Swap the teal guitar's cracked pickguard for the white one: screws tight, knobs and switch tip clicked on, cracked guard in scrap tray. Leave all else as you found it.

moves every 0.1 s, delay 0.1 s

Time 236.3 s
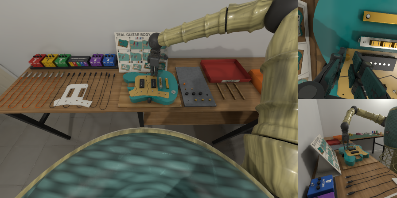C554 R512635408499600500482500402017e603525348 E507555

R500504500
R500509500
R500511500
R500510500
R499507499
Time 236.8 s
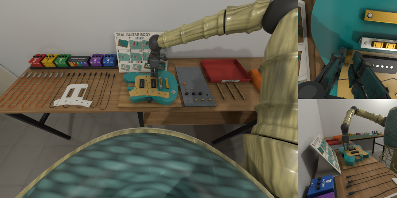C554 R512638408499600500482500402017e602526349 E507555

R499503499500500500483
hold
hold
hold
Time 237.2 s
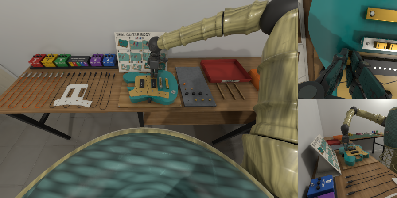C554 R512640408500600500482500402008e601527349 E507555

R500499499500496500500e501504501
R500499499500478500500e506510501
R500499499500458500500e509514502
R500499499500449500500e510515502
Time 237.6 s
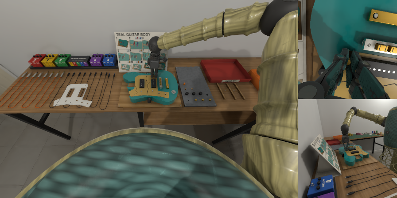C554 R512639408500600500496500400008e603528349 E507555

R500499499500448500500e509515502
R500499499500448500500e507515502
R500499499500449500500e508514501
R500499499500449500500e507514501
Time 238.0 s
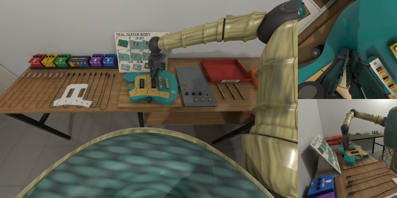C554 R512640408499600500568501426008e607535350 E507555

R500499499500448499500e506512501
R500499499500448499500
R500499499500449500500e505511501
R500499499500449500500e506513501
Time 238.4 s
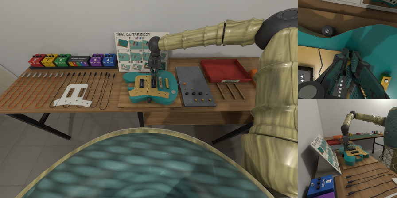C554 R512639408499600500600501496008e609540351 E507555

R500499499500448500500e504511501
R500499499500448499500e503510501
R500499499500449499500
R500499499500449500500e504508500
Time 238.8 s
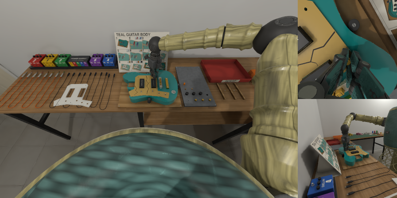C554 R512639408499600500573500568008e611545351 E507555

R500499499500449500500e503511501
R500499499500448500500e502509501
R500499499500448500500e503508500
R500499499500449499500e503508500
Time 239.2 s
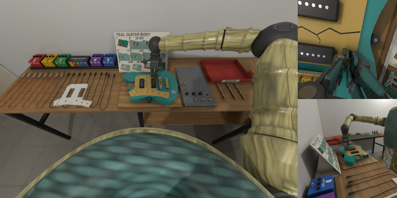C554 R511639408499600500503500600008e613549351 E507555

R500499499500449499500
R500499499500449500500e503507500
R500499499500450500500
R500499499500451499500e501508501
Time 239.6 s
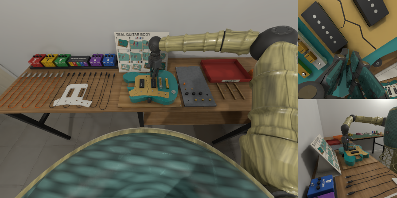C554 R512639408499600500432499573008e614552351 E507555

R500499499500451499500
R500499499500451500500e502506500
R500499499499451500500
R500499499499458500500e501504500
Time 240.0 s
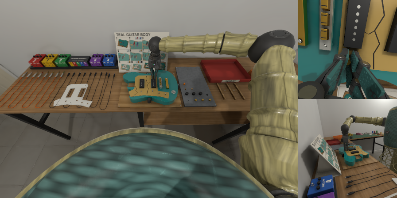C554 R512639408499600500400499507008e615555351 E507555

R500499499500478500500
R500499499500494500500
hold
hold
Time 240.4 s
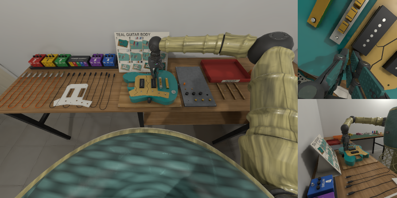C554 R512639408499600500405499468008e615556351 E507555

R500499499500500500510
R500499499500500500507
hold
R500500500
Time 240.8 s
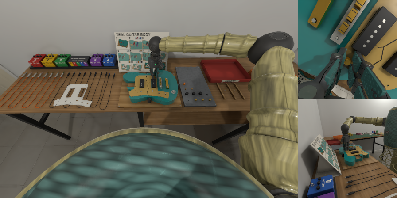C554 R512639408499600500405499468015e615556352 E507555

R500498501500509500500
R500493500500528500500e499496500
R499490499500544500500e500494499
R499493500500550500500e497491500
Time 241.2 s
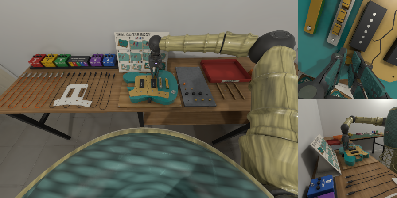C554 R512637408499600500400499496015e615555351 E507555

R500497500500551500500e497491500
R500499500500551500500
R500500500500551500500e497493500
R499499500500551500500e498495500
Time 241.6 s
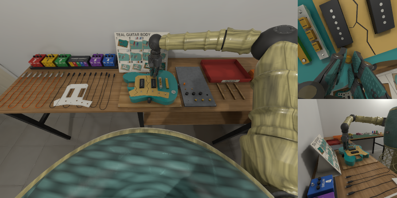C554 R512636408500600500426500567015e614551351 E507555

R500500500500552500500
R500500500500552500500e498491499
R500500499500551500500e497494500
R500500500500551500500e497493500
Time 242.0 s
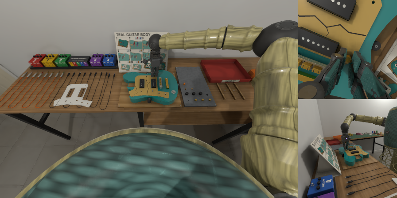C554 R512636408500600500496500600015e613547351 E507555

R500499500500551500500
R499499500500551500500e497491499
R499499500500551500500
R500500500500551500500e497491499
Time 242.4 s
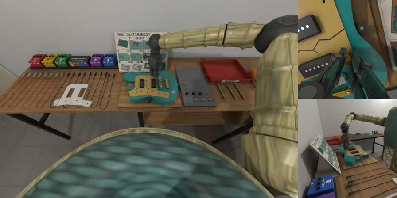C554 R512636408500600500568500573015e612543351 E507555

R500499500500551500500
R500501499500551500500e496490499
R499500500500551500500
R500500500500552500500e496488498
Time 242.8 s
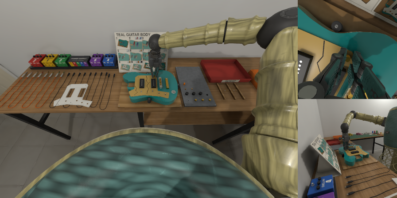C554 R512636408500600500600500504015e610539350 E507555

R500499500500551500500e494489499
R500499499500551500500e493488499
R499499500500551500500e493486498
R499500499500551500500e492486498
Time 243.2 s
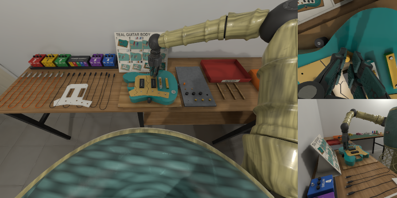C554 R512636408500600500573500432015e607533350 E507555

R500500500500551500500e492486498
R500505500500551500500
R499510500500550500485e475472498
R499508499500535500500e473470497
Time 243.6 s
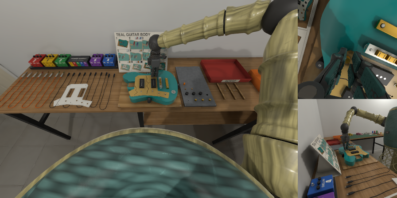C554 R511638408499600499505499400014e602527349 E507555

R500502499500515499500
hold
R501502499500499500500
R500502499500483500500
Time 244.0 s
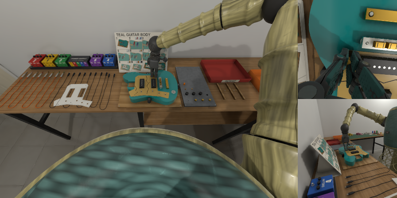C554 R511639408500600500481500402008e595519348 E507555

R500502499500461500500e513516503
R500502499499449500500
R500502499499447500500e515521503
R500502499500446500500
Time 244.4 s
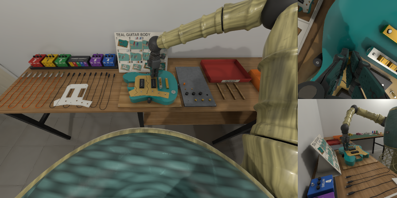C554 R511639408500600500538500407008e598523349 E507555

R500502499500447500500e513520503
R500502499499447500500
R500502499499447500500e511520503
R500502499500447500500
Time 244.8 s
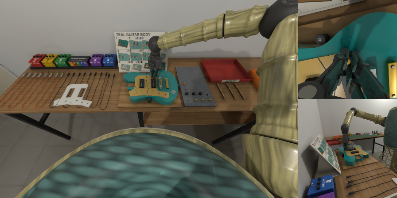C554 R511639408500600500593500462008e604530350 E507555

R500502499500447500500e509517502
R500502499499447500500
R500502499499447500500e507516502
R500502499500447500500e507517502
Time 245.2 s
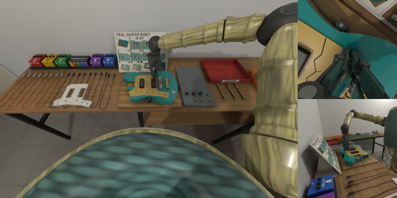C554 R512639408499600500592501539008e607536350 E507555

R500502499500447500500e505515502
R500502499500447500500e504514502
R500502499500447500500e505513501
R500502499500448500500e505513501
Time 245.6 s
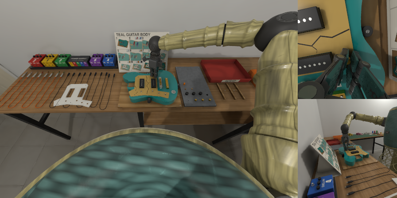C554 R512639408499600500537500593008e610542351 E507555

R500502499500447499500e504512501
R500502500500447499500
R500502500500447500500e504512501
R500502500500447500500
